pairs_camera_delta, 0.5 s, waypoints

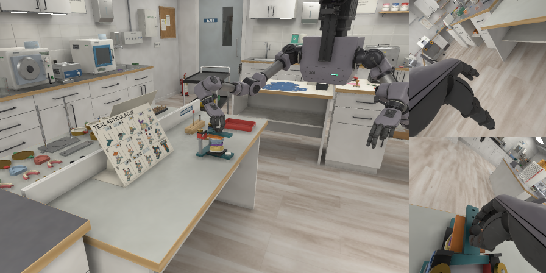R 69 -43 1446, 1 93 36, 64 27 -72, 24, tips 15 26 124, 22 65 125, 5 65 126, -11 40 66, -27 38 59. L 710 18 1132, 0 93 37, 75 -24 61, 96, tips 15 10 124, 26 -103 125, 5 -104 125, -11 -40 66, -27 -37 59. Base. Camera 650, 0 -93 -37

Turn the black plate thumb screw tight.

R: position x=+0 y=+1 z=+0 rotation rx=+0.1 ry=+50.2 rz=+20.0 grip=-17 thumb thumb_x=+2 thumb_y=+15 thumb_z=-4 index index_x=+0 index_y=-6 index_z=-2 middle middle_x=+0 middle_y=-6 middle_z=-3 ring ring_x=+0 ring_y=+0 ring_z=-3 little little_x=+0 little_y=+0 little_z=-3 | L: position x=+0 y=-1 z=+0 rotation rx=-0.1 ry=+0.3 rz=-0.1 thumb thumb_x=+0 thumb_y=+0 thumb_z=+0 index index_x=+0 index_y=+0 index_z=+0 middle middle_x=+0 middle_y=+0 middle_z=+0 ring ring_x=+0 ring_y=+0 ring_z=+0 little little_x=+0 little_y=+0 little_z=+0 | base forward=+0 left=+0 turn_left=+0.0
